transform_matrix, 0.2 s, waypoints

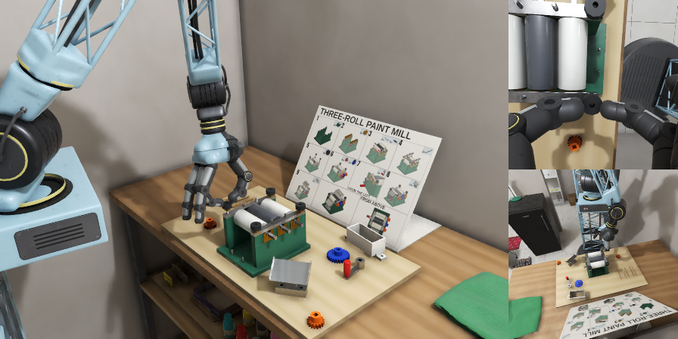R 479 50 151, -1 -25 -97, -98 -19 6, 17, tips 0 -22 158, 30 95 176, 0 18 160, -30 94 177. Base. Camera 84 -971 720, 39 83 -41, 89 -45 -6
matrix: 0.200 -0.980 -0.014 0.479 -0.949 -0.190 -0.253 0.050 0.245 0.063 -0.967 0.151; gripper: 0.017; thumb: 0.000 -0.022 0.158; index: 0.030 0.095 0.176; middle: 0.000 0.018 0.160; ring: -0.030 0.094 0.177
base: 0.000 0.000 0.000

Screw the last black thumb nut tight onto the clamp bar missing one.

matrix: 0.199 -0.980 -0.014 0.479 -0.949 -0.189 -0.253 0.050 0.245 0.063 -0.967 0.149; gripper: 0.002; thumb: 0.000 -0.015 0.155; middle: 0.000 0.006 0.155
